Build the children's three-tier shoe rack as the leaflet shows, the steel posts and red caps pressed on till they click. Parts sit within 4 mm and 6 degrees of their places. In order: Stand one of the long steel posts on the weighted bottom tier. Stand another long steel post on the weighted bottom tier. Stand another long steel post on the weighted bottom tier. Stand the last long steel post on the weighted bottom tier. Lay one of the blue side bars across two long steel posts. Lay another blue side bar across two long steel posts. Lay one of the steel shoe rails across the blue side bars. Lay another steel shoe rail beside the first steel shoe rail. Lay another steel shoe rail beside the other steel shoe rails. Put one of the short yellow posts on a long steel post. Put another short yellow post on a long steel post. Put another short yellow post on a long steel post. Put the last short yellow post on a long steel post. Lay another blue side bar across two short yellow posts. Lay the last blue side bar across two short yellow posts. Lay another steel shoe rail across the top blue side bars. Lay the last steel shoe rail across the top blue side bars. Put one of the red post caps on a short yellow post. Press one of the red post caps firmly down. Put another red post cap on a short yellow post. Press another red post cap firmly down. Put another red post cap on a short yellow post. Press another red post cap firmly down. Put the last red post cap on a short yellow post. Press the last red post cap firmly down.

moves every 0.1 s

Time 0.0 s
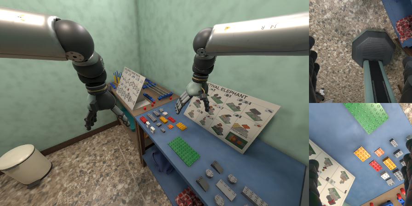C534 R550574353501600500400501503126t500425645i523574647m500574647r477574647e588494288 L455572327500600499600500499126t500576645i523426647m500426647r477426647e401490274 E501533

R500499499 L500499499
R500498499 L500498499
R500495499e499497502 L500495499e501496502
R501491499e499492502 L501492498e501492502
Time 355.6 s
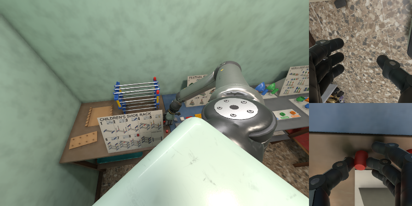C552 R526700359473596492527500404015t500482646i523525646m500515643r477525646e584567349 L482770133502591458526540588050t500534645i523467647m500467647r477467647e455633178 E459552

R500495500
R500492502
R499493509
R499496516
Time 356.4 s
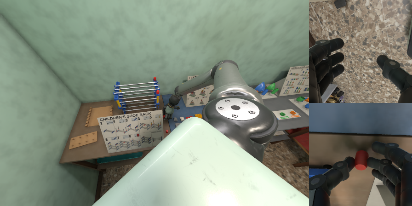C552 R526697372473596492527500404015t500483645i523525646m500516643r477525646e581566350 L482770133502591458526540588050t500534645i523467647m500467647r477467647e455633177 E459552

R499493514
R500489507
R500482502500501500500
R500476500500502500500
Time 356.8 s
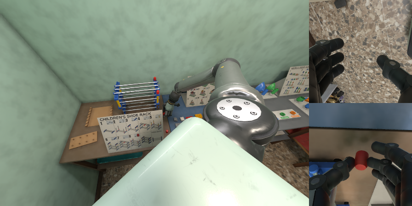C552 R526691376473596492526500403015t500483645i523525646m500516643r477525646e582564351 L481770133502591458526540588050t500534645i523467647m500467647r477467647e455633177 E459552

R501468499500502500500
R501460499500503500500
R500451499500504500500
R500445499500504499500
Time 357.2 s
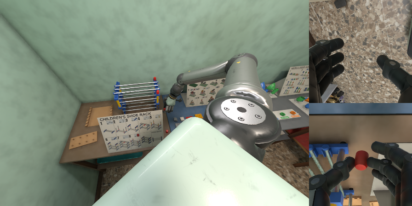C552 R526673376473596494521500402015t500483645i523525646m500516643r477525646e591557346 L481770133502591458526540588050t500534645i523467647m500467647r477467647e455633177 E459552

R500442498500505499500
R499441498500506500500
R498441499500506500500
R496441499499507500500
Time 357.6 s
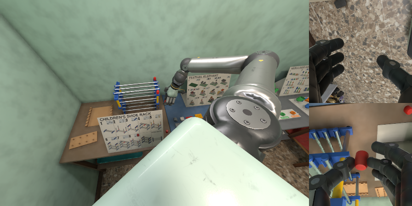C552 R526647376472596498512501401015t500483645i523525646m500516643r477525646e601551339 L481770133502591458526540588050t500534645i523467647m500467647r477467647e455633178 E459552

R487444498499510500500
R474448498499513500500
R461459498499516500500
R451469498499519500500e470491523
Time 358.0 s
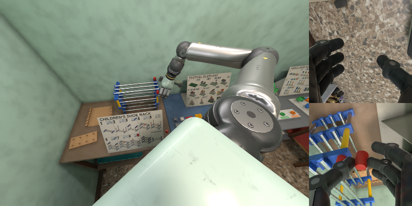C552 R513627376472596503490500400015t500483645i523525646m500516643r477525646e599549341 L481770133502591458526540588050t500534645i523467647m500467647r477467647e455633178 E459552

R443480497499522500500e461488529 Le500500500
R441489497500523500500
R441494497500524499500
R440497496499524500500
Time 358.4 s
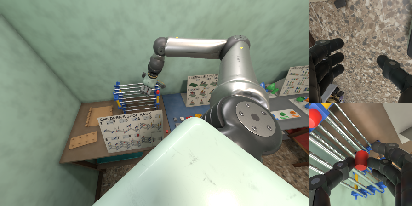C552 R487622376476596512456500410015t500483645i523525646m500516643r477525646e579544353 L481770133502591458526540588050t500534645i523467647m500467647r477467647e455633178 E459552

R440498496500524501500
R442498496500524500500e434492516
R441498495500523500500e430485510
R441498496500521500500e428484503
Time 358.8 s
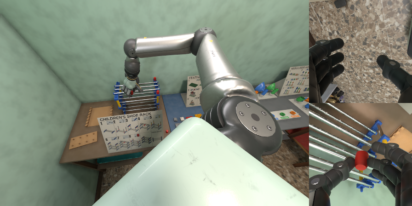C552 R462622375481596520428500431015t500483645i523525646m500516643r477525646e550540361 L482770133502591458526540588050t500534645i523467647m500467647r477467647e456633177 E459552

R444498496500519500500e433487497
R447499497500516500500e438489492
R454499498501512501500e446492489
R463501498501509501500
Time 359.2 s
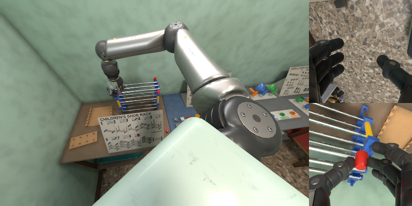C552 R440622375486596524414501448015t500484645i523525646m500516643r477525646e523535358 L482770133502591458526540588050t500534645i523467647m500467647r477467647e457633178 E459552

R475502498500506500500
R484503498500504500500
R492502499
hold
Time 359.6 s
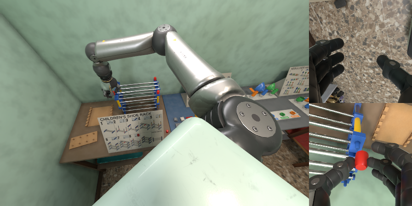C552 R433623375488596525412501453015t500484645i523525646m500516643r477525646e513536355 L482770133502591458526540588050t500534645i523467647m500467647r477467647e457633178 E459552

hold
hold
hold
hold
R502499500
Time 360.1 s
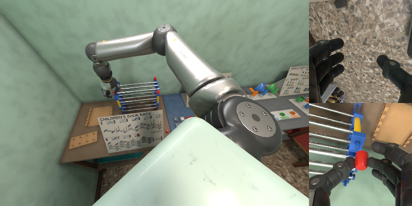C552 R433623375487596525412501453015t500484645i523525646m500516643r477525646e513536355 L482770133502591458526540588050t500534645i523467647m500467647r477467647e456633178 E459552

hold
R501499499
hold
hold
R502502499502500498500
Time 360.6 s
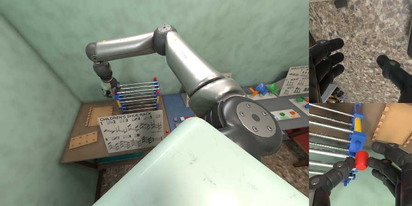C552 R433623375487596525412501453015t500484645i523525646m500516643r477525646e513536355 L482770133502591458526540588050t500534645i523467647m500467647r477467647e456633178 E459552

R502505500503500496500e490496495
R502507500504500495500e486495493
R501506500504500495500e484495492
R502507500503500496500
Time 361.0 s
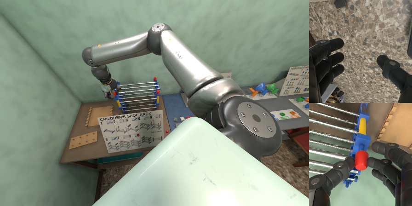C552 R434626376494595530412509453015t500484645i523525646m500516643r477525646e507534352 L482770133502591458526540588050t500534645i523467647m500467647r477467647e456633178 E459552

R501507499502500498500
R502507499
R502508500
R501509500
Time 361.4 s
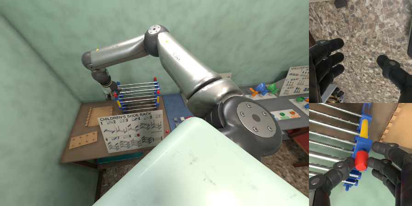C552 R434630376496595531412512453015t500484645i523525646m500516643r477525646e506536352 L482770133502591458526540588050t500534645i523467647m500467647r477467647e456633178 E459552

R501510499
R500506499
hold
hold
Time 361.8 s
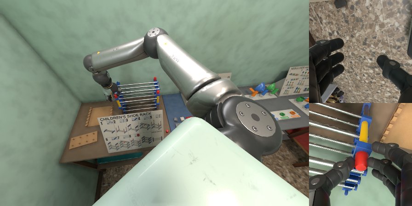C552 R434632376496595532412512453015t500484645i523525646m500516643r477525646e505538352 L482770133502591458526540588050t500534645i523467647m500467647r477467647e456633178 E459552

hold
Rt500499500m500489496
Rt500499500m500499500
Ri500501500m500501500r500501500
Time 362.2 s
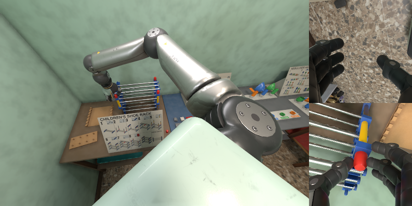C552 R434632376496595532412512453018t500481646i523525646m500516643r477525646e505538352 L482770133502591458526540588050t500534645i523467647m500467647r477467647e456633178 E459552

hold
Rt500501499i500502500m500501500r500502500
Rt500500499i500502500m500501500r500502500
Rt500495500i500505500m500505501r500505500
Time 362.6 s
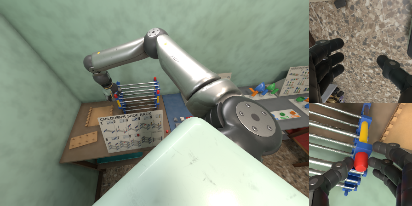C552 R434633376496595531412512453020t500481645i523527647m500519643r477527646e505538352 L482770133502591458526540588050t500534645i523467647m500467647r477467647e456633178 E459552

Rt500487499i500508500m500513502r500509500
Rt500486500i500508500m500514503
Rt500490500i500505500m500509502r500505500
Rt500496500i500501500m500503501r500501500
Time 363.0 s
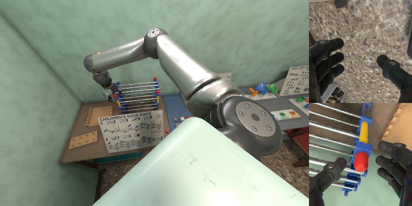C552 R434633376496595531412512453045t500469645i523534647m500531646r477534646e505538352 L482770133502591458526540588050t500534645i523467647m500467647r477467647e456633178 E459552

Ri500499500m500499500r500499500
Ri500498500r500498500
Ri500497500r500497500
Ri500497500r500497500
Rr500497500
R501502499499500500500i500498500
R500507499496500500500
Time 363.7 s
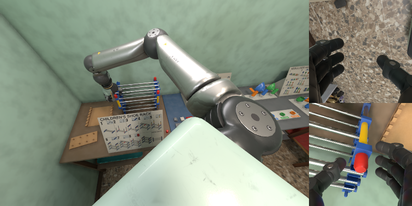C552 R434634376496595530412511453044t500469645i523531647m500530646r477530646e505538352 L482770133502591458526540588050t500534645i523467647m500467647r477467647e456633178 E459552

R500514499492500499500
R500520500489500498500
R501524501488500499500
R501525501487500499500
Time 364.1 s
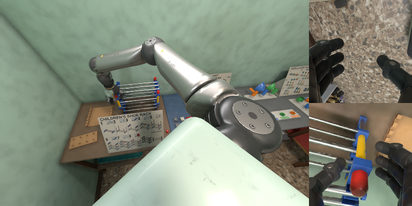C552 R434643376498599514412505452044t500469645i523530647m500530646r477530646e503544351 L482770133502591458526540588050t500534645i523467647m500467647r477467647e456633178 E459552

R501524500488500499500
R501522500490500499500
R501517500493500499500
R501510500
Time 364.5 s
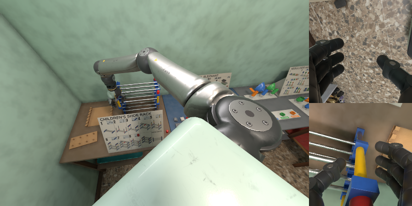C552 R434652376500600500412500452044t500469645i523530647m500530646r477530646e498552348 L482770133502591458526540588050t500534645i523467647m500467647r477467647e456633177 E459552

R501507499
R501506499500500500500
R501505499
R501507499
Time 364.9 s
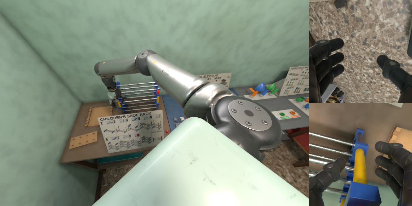C552 R434654376500600500412500452044t500469645i523530647m500530646r477530646e496554348 L482770133502591458526540588050t500534645i523467647m500467647r477467647e456633178 E459552

R501510499
R502513499
R502515499
R503515499
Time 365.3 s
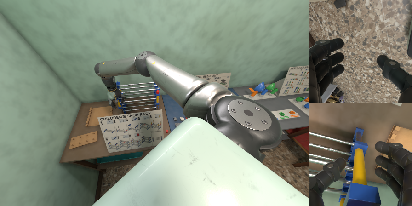C552 R433654377499600501412499452044t500469645i523530647m500530646r477530646e495555348 L481770134502591459526540588050t500534645i523467647m500467647r477467647e456633179 E459552

R503515499
hold
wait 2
R503507499
R503498499
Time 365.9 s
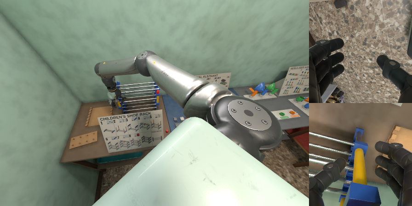C552 R433654377499600501413500452044t500469645i523530647m500530646r477530646e496555348 L482770134502591458526540588050t500534645i523467647m500467647r477467647e456633179 E459552

R502487499
R502475499e504482504
R502468499e503478503
R502465498
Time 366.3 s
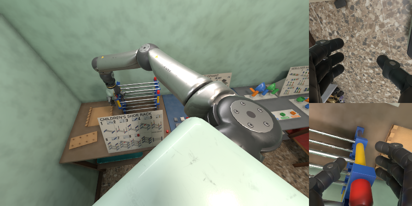C552 R434645376500600500412500452044t500469645i523530647m500530646r477530646e499548348 L482770133502591458526540588050t500534645i523467647m500467647r477467647e456633177 E459552

R501460498
R501454499e503468499
R501447500500498500500e502457495
R501443499500496500500e502459493
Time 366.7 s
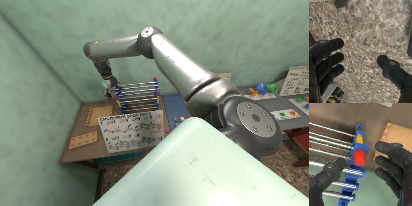C552 R434626376499600500413500451044t500469645i523530647m500530646r477530646e501533349 L482770133502591458526540588050t500534645i523467647m500467647r477467647e456633177 E459552

R502441497501495500500e503458490
R506445493501494500500e507460491
R517467480501490501500e524471502
R527489467502485502500
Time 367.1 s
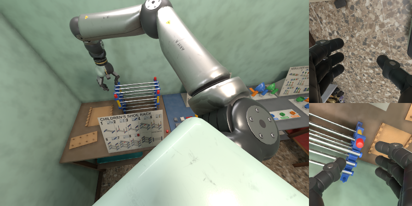C552 R437604372498600502419500442044t500469645i523530647m500530646r477530646e508517347 L482770133502591458526540588050t500534645i523467647m500467647r477467647e456633178 E459552

R535506461503481502500
R539515461503478503500
R543519463502475503500
R546519466502474503500
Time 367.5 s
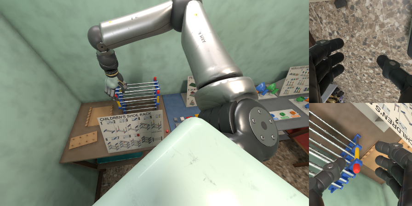C552 R453610355493600505442500418044t500469645i523530647m500530646r477530646e528516354 L482769133502591458526540588050t500534645i523467647m500467647r477467647e455633177 E459552

R548518471502475504500
R551517476501476504500
R553517481501476504500
R555517485501477504500
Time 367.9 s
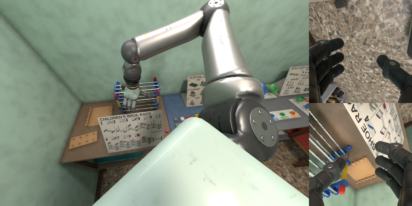C552 R475618344485599504477500403044t500469645i523530647m500530646r477530646e553522357 L482770133502591458526540588050t500534645i523467647m500467647r477467647e455633178 E459552

R556515488500479503500
R557514491500480503500
R557515493500480503500
R557514494500482502500
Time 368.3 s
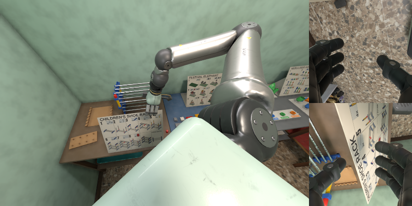C552 R499625340479598498508500400044t500469645i523530647m500530646r477530646e584536350 L482769133502591458526540588050t500534645i523467647m500467647r477467647e455633177 E459552

R556515496500484502500
R554517497500484502500
R551525497500485502500e548531453
R544533498500488501500e534516459
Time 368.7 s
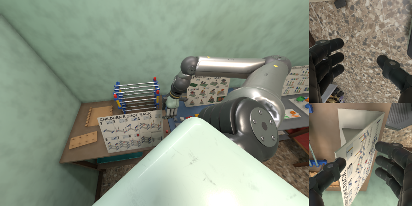C552 R520631339476597493530500404044t500469645i523530647m500530646r477530646e609553330 L481770133502591458525540588050t500534645i523467647m500467647r477467647e455633178 E459552

R530544499500490500500
R510552500500492501500
R500557501500494500500 L499500500
R498557501500495500500
